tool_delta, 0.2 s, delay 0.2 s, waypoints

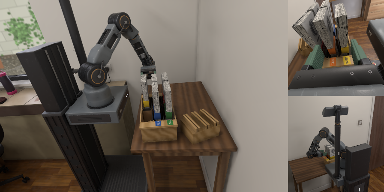R -17 372 885, -2 15 -99, -100 0 2, 66. Base. Camera 606, -6 49 87, 99 12 0

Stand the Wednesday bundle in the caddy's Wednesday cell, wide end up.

R525470477500489500527 B500500500
